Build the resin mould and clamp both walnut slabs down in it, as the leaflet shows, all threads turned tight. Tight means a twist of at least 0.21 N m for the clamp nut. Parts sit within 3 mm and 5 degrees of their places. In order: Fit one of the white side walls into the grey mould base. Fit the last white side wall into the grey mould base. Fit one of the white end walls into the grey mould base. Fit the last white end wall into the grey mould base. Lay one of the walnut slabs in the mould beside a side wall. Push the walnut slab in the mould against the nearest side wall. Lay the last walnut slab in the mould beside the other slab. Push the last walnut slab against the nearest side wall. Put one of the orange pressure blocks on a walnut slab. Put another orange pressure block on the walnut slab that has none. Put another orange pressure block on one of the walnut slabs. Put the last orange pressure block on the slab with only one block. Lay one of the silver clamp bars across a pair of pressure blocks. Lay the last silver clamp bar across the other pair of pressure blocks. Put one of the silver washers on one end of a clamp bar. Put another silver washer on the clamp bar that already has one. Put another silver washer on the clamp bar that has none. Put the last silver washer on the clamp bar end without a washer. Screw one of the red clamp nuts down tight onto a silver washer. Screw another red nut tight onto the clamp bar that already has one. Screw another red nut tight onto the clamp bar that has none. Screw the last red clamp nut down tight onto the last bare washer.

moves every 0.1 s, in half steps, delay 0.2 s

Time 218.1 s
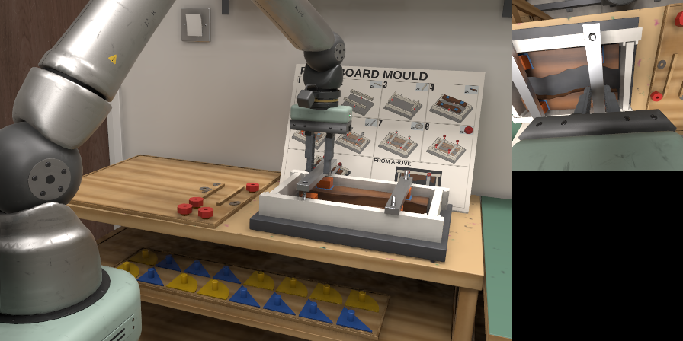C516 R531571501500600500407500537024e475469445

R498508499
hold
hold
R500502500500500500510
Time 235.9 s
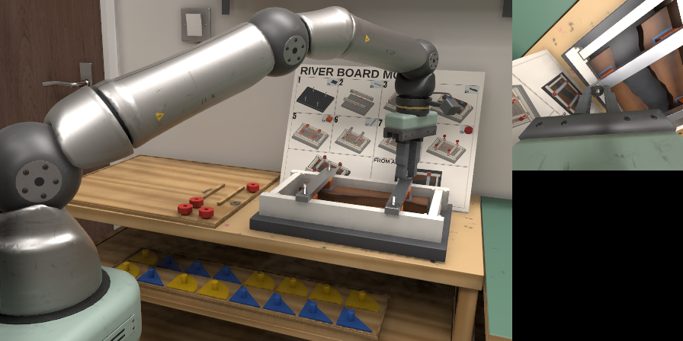C516 R577574507500600500421500438023e506506451

hold
R500500500500500500510
hold
hold
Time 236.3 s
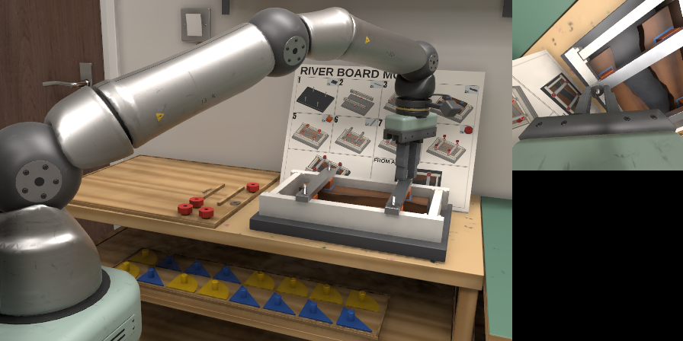C516 R577574507500600500421500438033e507506451

hold
R500496500
R497478501
R488460501
R460450504500492500500
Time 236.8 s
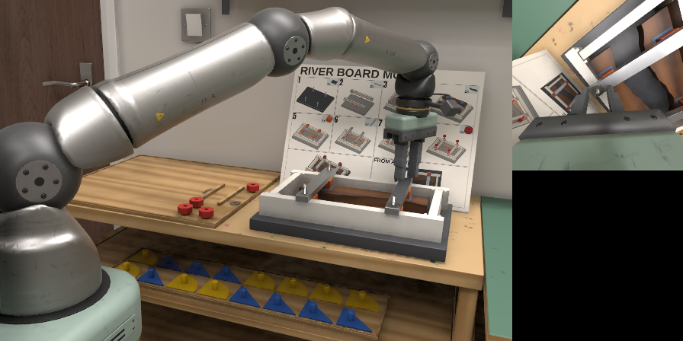C516 R577572507500600500421500438033e506505451

R428456506500486500500
R400480507500482500500
R386506507500480500500e447414471
R381520509500478500500
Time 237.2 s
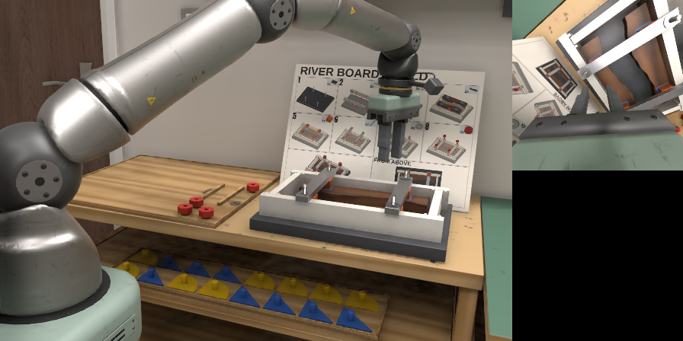C516 R562564508500600500427500431033e497488447

R380522506499478502500
R379524508499478502500
R381524509499478502500
R381524509499478502500
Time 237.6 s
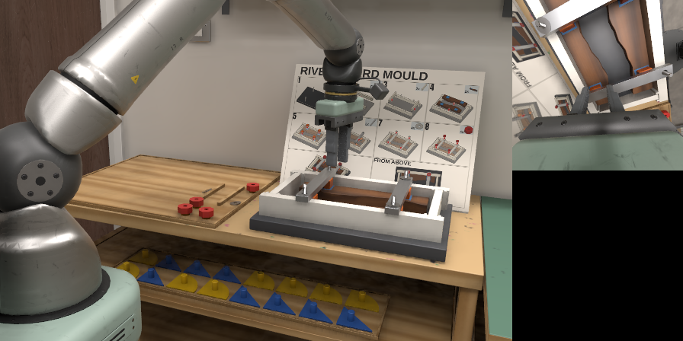C516 R535569510501600500440500420033e486474443

R381524509500478500500
R381524509500478500500
R383524510499478502500
R393530508499480502500
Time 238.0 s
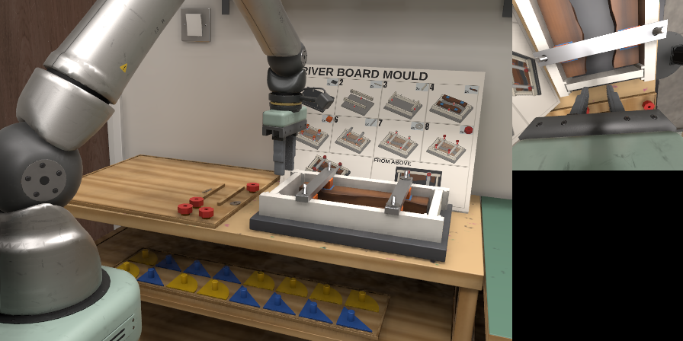C516 R512574512501600500453500412033e478469442

R412534505500484500500
R446534504500490500500
R479530503
R496518500
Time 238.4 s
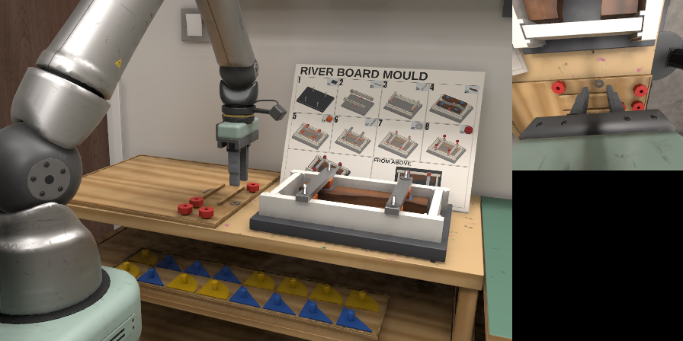C516 R489581513501600500466500406033e470466445

hold
R500500500
hold
R500502500
R500514500
R500526500
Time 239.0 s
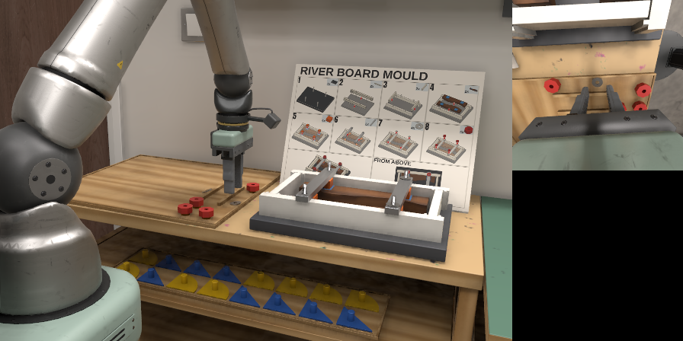C516 R489584513500600500466500406033e471467447

R500530500
R500528500
R500522500
R500512500
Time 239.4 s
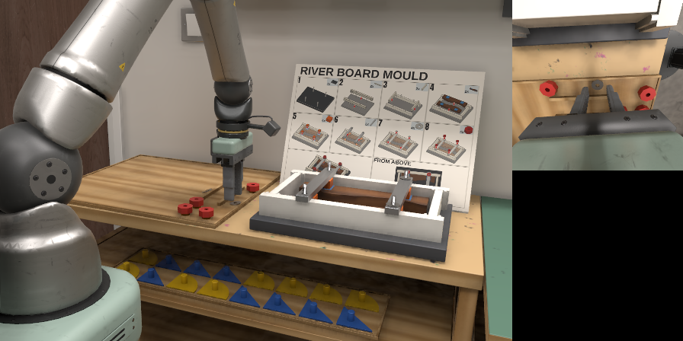C516 R489589513500600500466500406033e473470449

hold
R500502500
R500502500500500500494
hold
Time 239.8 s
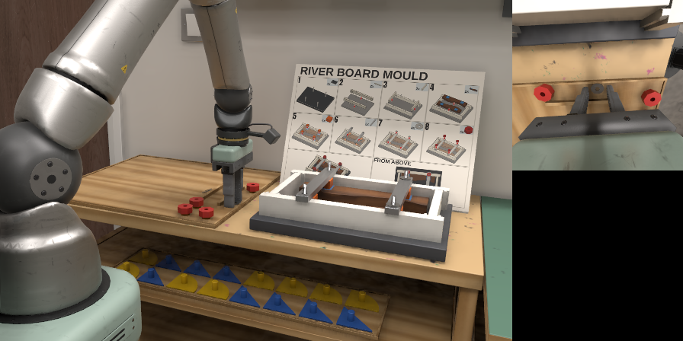C516 R489591514500600500466500406033e473470450

R500502500500500500494
hold
R500502500500500500494
hold
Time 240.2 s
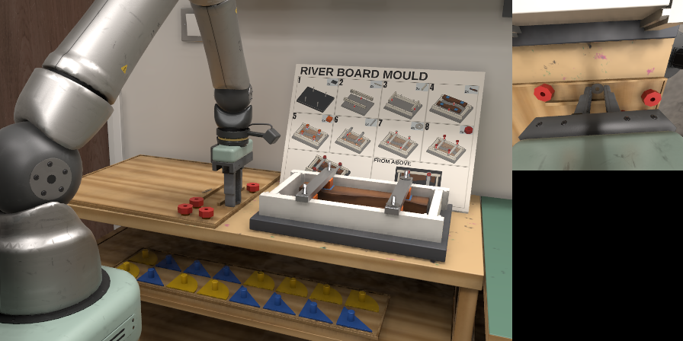C516 R489591514500600500466500406023e473470450

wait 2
R504482500500500500490
R514460503501500503500
R546442507502500505500
R579436513502500505500
R598438518503500508500
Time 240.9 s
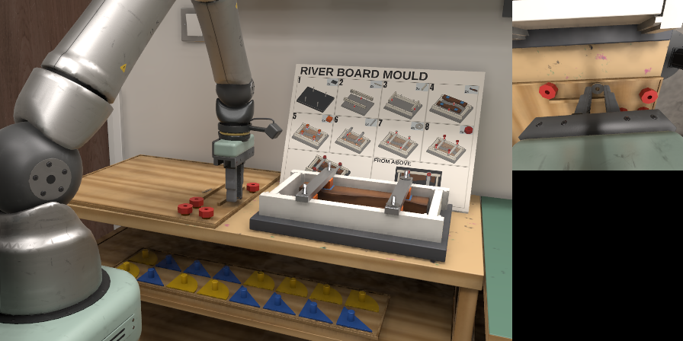C516 R491586514499600500466500406022e474468446

R608444521503500508500
R613448519503500508500
R613448519504500506500
R609454519504500506500
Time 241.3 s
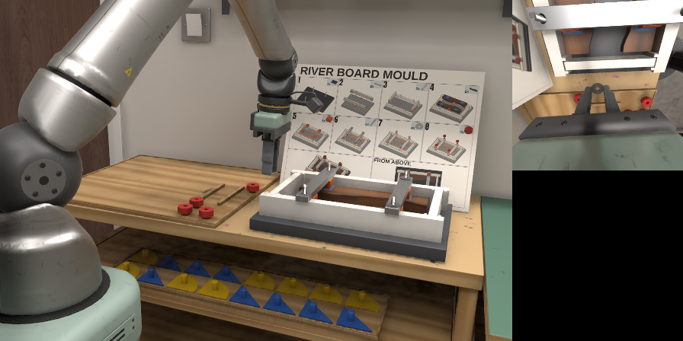C516 R514572518493600502466500406022e484474444

R596466518504500506500
R563492512503500504500
R529514506
R510516503500500500500
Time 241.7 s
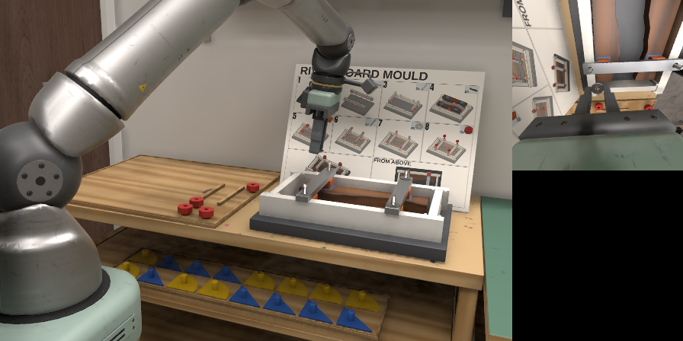C516 R536563522488599505466500406022e494484447

R504510502
hold
R500500500
hold
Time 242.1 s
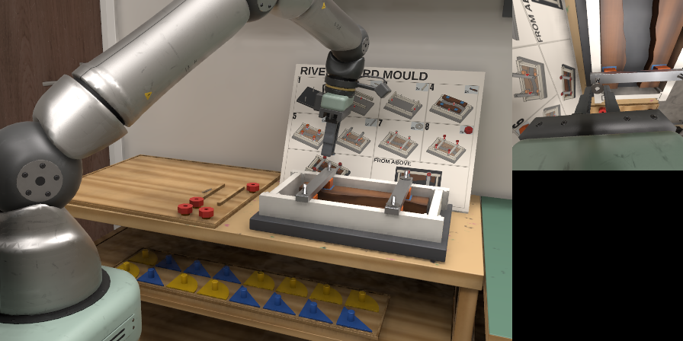C516 R538566522487599505466500406022e495486448

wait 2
R500504500
R500508500499500502500
R500512500
R500512500
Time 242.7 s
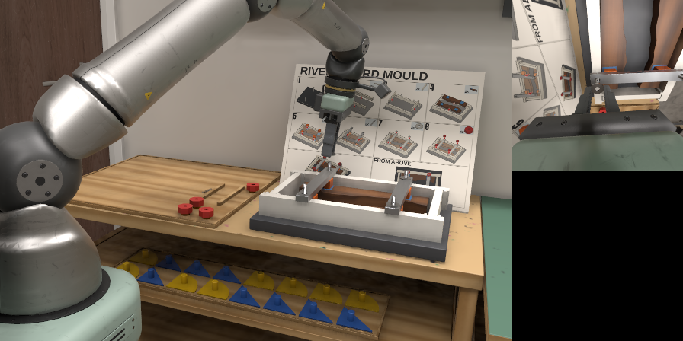C516 R539566522487599505466500406022e495487448

R498512499
R500512500
R500510500
R500510500
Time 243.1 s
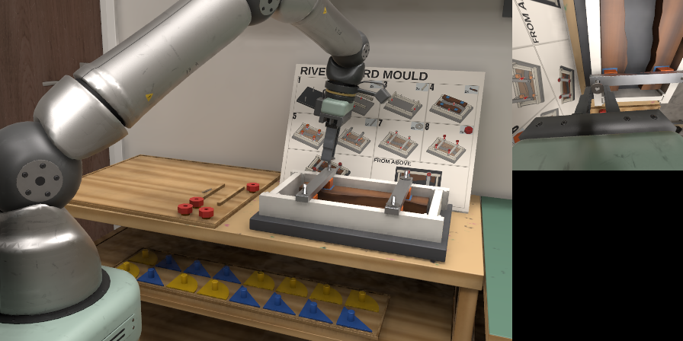C516 R538569522487599504466500406022e496488448

R500512500
R500512500
R500510500
R500510500
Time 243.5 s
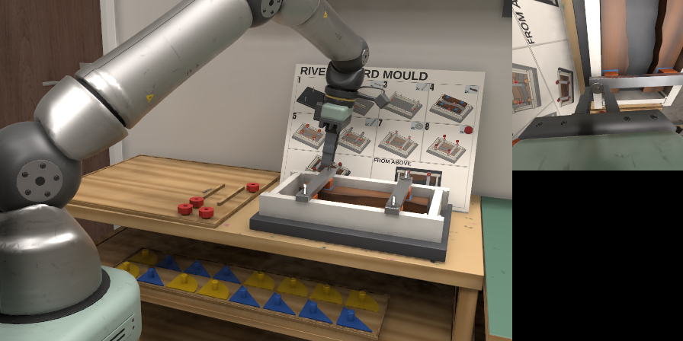C516 R538572522486599504466499406022e497489449

hold
R500502500
hold
hold
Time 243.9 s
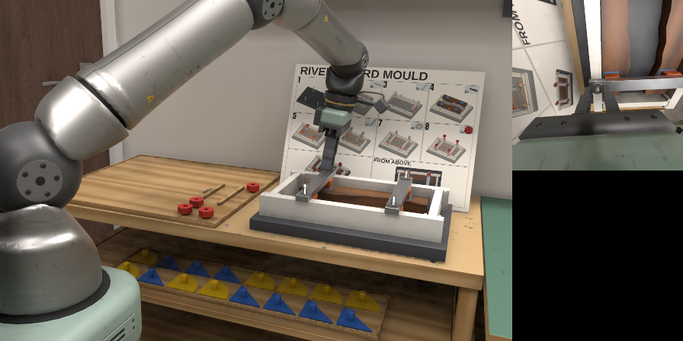C516 R538573522487599504466499406022e497489449

R500500500500500500511
hold
hold
hold
R495496502
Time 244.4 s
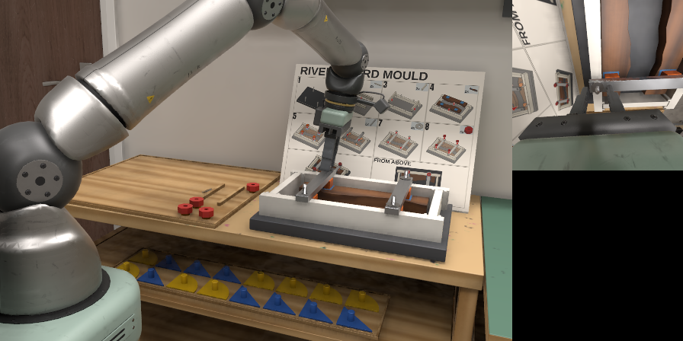C516 R538573522487599504466499406033e497489449

R483490503498500499500
R461486507499500497500
R427490510498500495500
R401496515498502495500
R386502516498502495500
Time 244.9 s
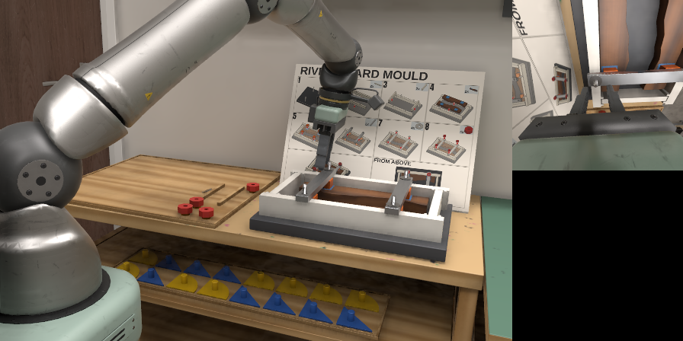C516 R532571523488599504466499406033e492483448

R384506517498500495500
R381508518496500494500
R381514518496502494500
R382520516499502493500
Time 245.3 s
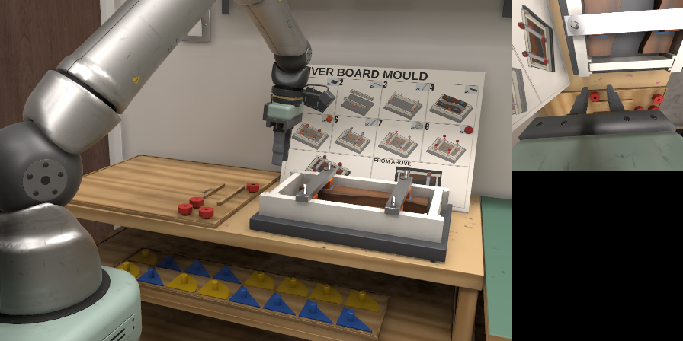C516 R507572527493600502465500406033e479474450

R386524516499502493500
R396530515498500495500
R419534513497500496500
R454536506
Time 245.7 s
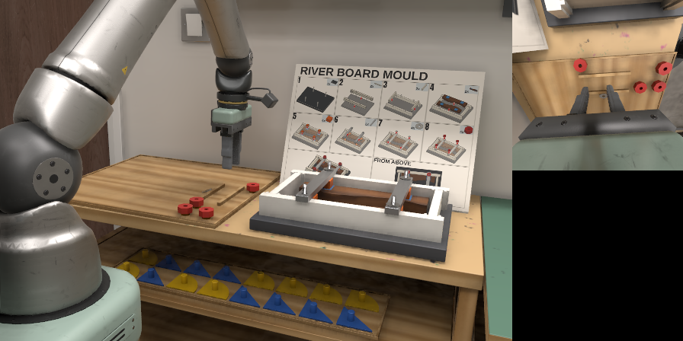C516 R481577531499600501464500407033e467471455

R483530503
hold
R500504500
hold
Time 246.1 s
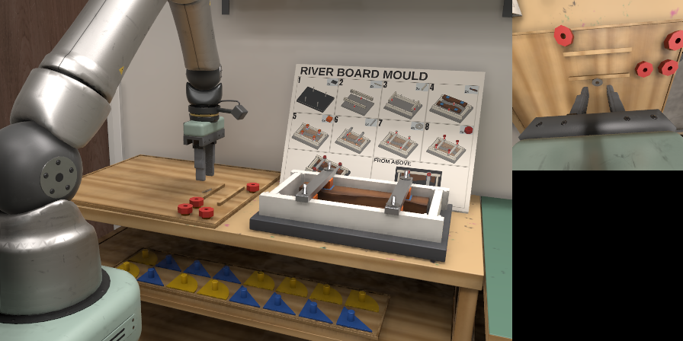C516 R472584532500600500464500407033e465472459

R500500500
R500502500
R499514502
R499524502
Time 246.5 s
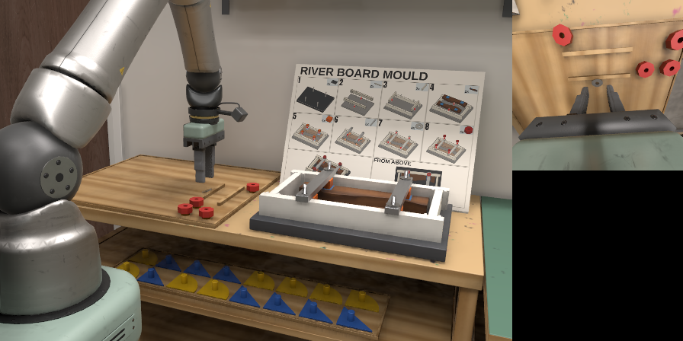C516 R472584532500600500464500407033e465472459

R500526500
R500524500
R500518500
R500510500
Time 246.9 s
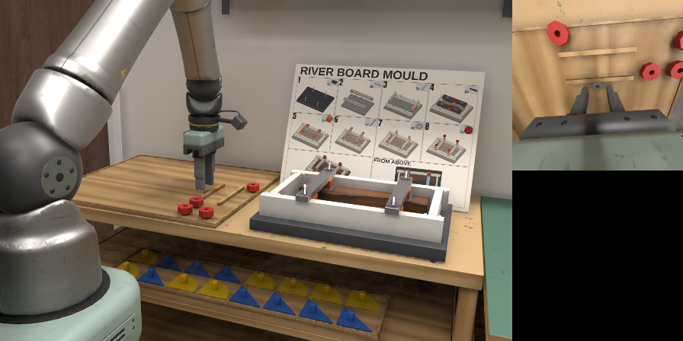C516 R472589532500600500464500407033e466475461

hold
hold
R500500500500500500494
hold
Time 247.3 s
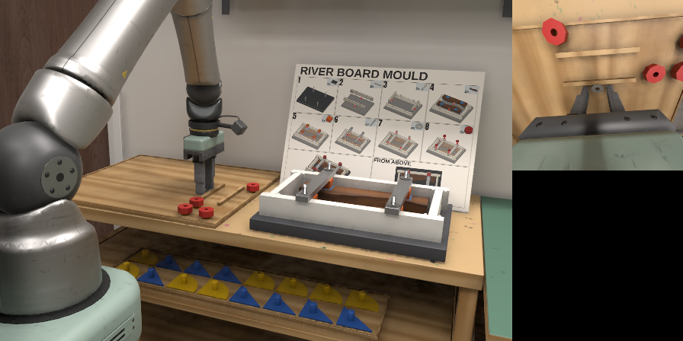C516 R472591532500600500464500407033e466475462

R500500500500500500494
hold
R500500500500500500494
hold
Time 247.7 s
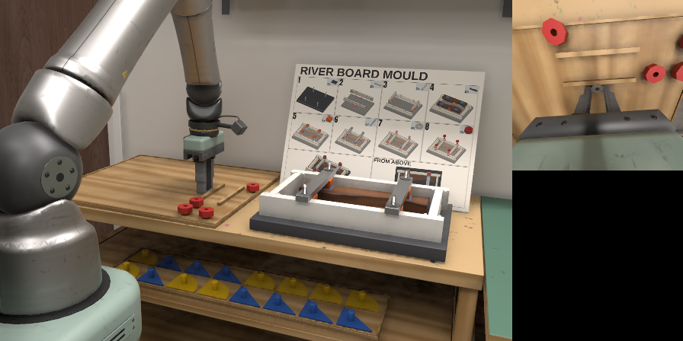C516 R472591532500600500464500407023e466475462

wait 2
R504482497500500500490
R510464489502500501500
R529452470502500505500
R550450449504500511500
R566454432505500516500
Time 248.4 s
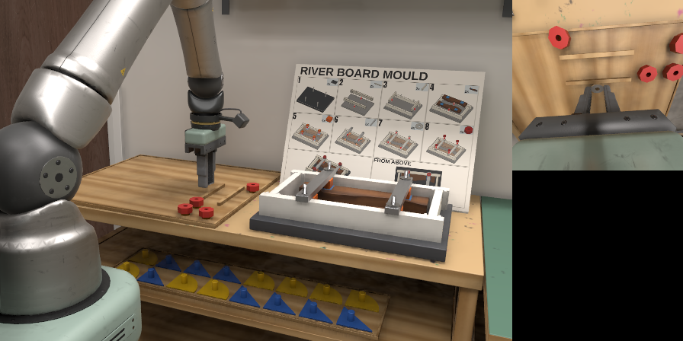C516 R475584529498600501464500407023e467471456

R573460423505500516500
R577464420505500516500
R577464420505500516500
R576464422505500516500
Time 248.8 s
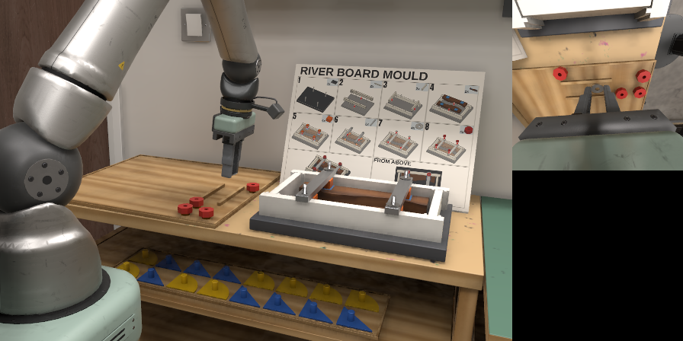C516 R491574513487599505464500407023e475465439

R576466422504500518500
R576464422504500518500
R576466422505500516500
R571474426504500513500e531508448
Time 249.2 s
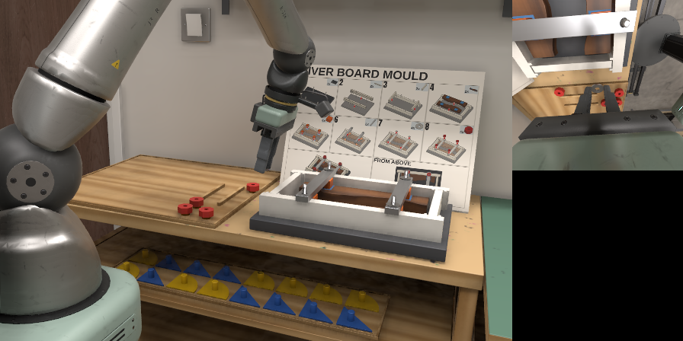C516 R508566495474596510464500407023e480463424

R562486435504500513500e532514458
R539502459e524514479
R514516485501500503500e517510493
R504516497e511506501
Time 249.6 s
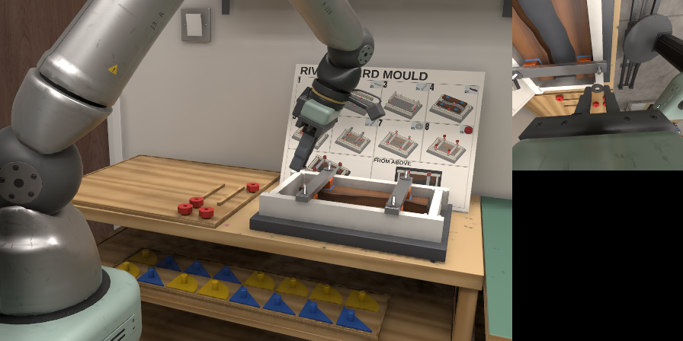C516 R521563481465593513464500407023e487466416

R504510497e505504503
hold
hold
hold
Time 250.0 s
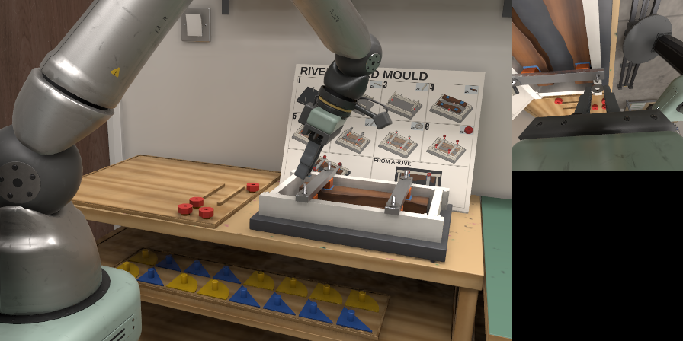C516 R521565481465593513464500407023e488466416

R500502500499500502500
R500506500500500504500
R501510498
R501510498
R500510500
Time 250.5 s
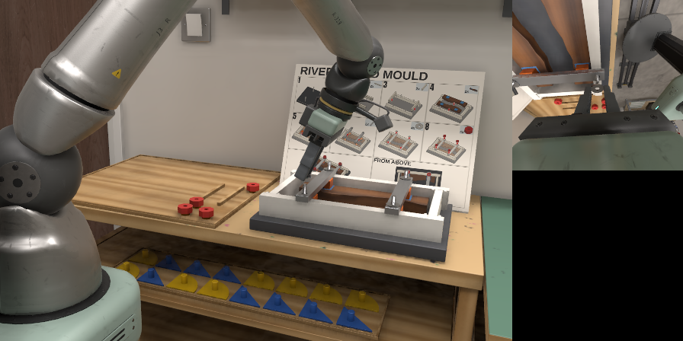C516 R521567481463592513464499407023e489467416

R500512500
R500512500
R500512500
R500510500
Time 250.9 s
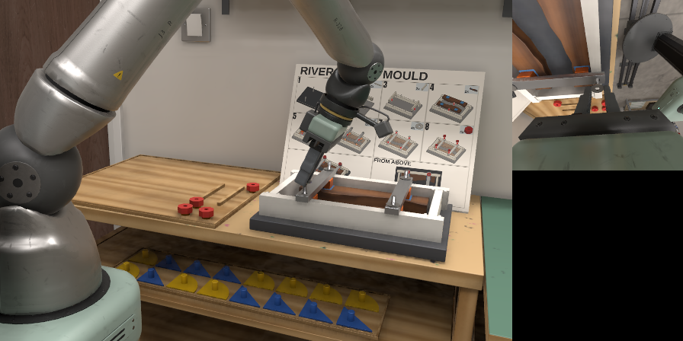C516 R521569481463592513464499407023e490468416

R500510500
R500512500
R500512500
R500508500
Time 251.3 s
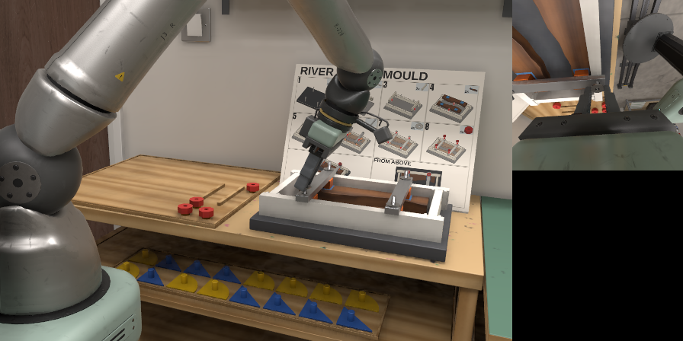C516 R521572481463592513464499407023e491469416

R500504500
hold
hold
R500500500500500500510
R500500500500500500508
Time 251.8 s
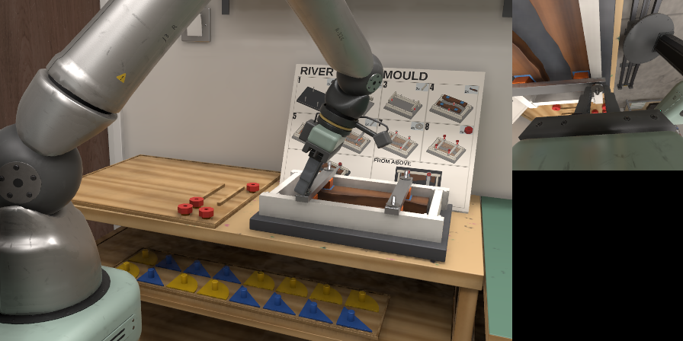C516 R521573481463592513464499407023e492470417

hold
R492494503499498497500
R479486505498496495500
R453488514499490488500
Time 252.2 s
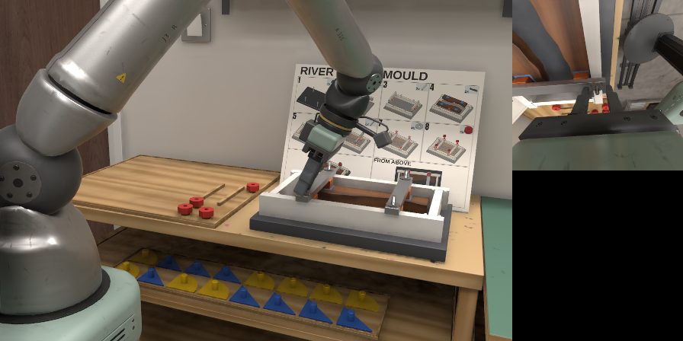C516 R521573481463592513464499407031e491469417

R427496521501484480500
R407502524499478475500
R397508526496476473510
R397518526496476473500
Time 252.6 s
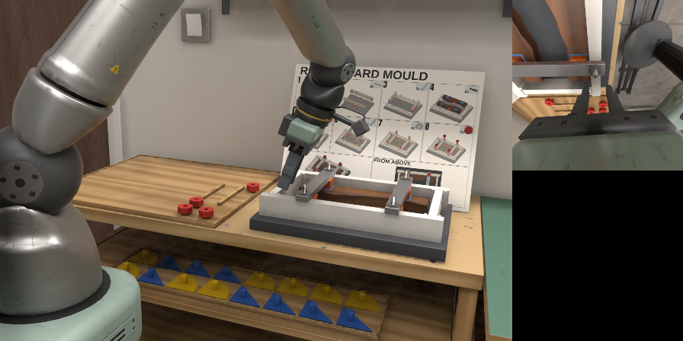C516 R509571484473596510474502404031e479461419

R397524526495476475500
R407532524494478477500
R420538520495480479500
R449538512497488487500
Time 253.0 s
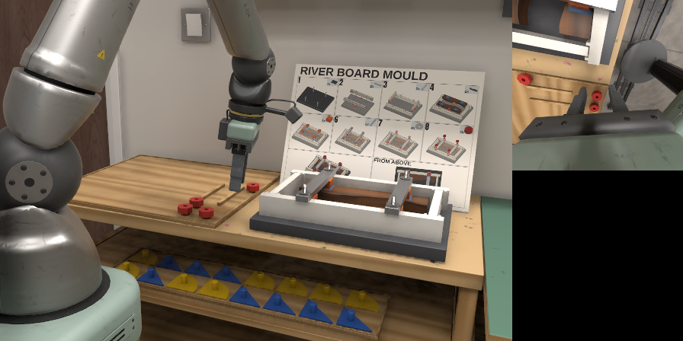C516 R488575489490599503490502400041e468457424

R478534507
R496522503500498500500
hold
R498500499
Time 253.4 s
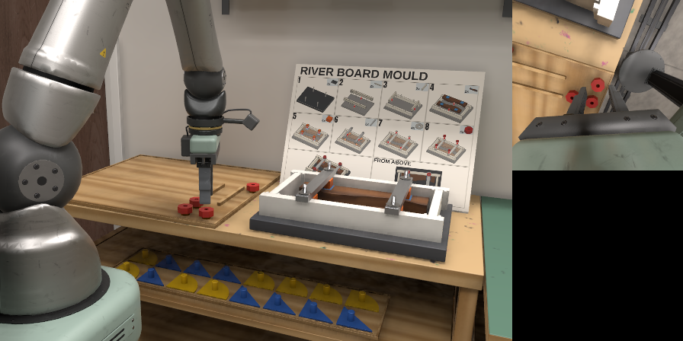C516 R476583493500600500500500400041e465458433

hold
hold
R500506500
R500512500
R498518499
